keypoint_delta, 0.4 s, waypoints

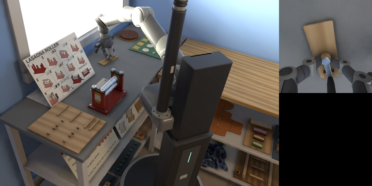R -151 975 1656, 13 98 12, -67 0 75, 16, tips 0 -20 175, 30 112 167, 0 19 177, -30 109 169. Base. Camera 1870, 5 62 79, 100 -8 0

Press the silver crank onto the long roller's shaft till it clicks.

R504484496487500508506500486t500521490i500487507m500466482r500498501
